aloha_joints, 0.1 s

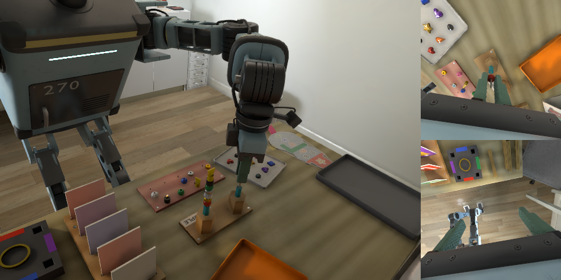R joints 37 117 23 124 128 -95 40, 341 -363 273, 0 0 -100, 0 -100 0, 110. L joints 130 18 -94 64 -83 91 -87, 636 125 115, -1 -1 -100, 73 -68 0, 15. Torso joints 318. Base. Camera 921 -275 507, -58 60 -55, 67 74 9
[2.274, 0.315, -1.640, 1.120, -1.440, 1.597, -1.518, 0.13, 0.649, 2.047, 0.402, 2.164, 2.231, -1.659, 0.704, 1.00, 0.318, 0.000, 0.000, 0.000]

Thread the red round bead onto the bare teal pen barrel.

[2.248, 0.318, -1.649, 1.131, -1.455, 1.570, -1.512, 0.11, 0.649, 2.047, 0.402, 2.164, 2.231, -1.659, 0.704, 1.00, 0.318, 0.000, 0.000, 0.000]
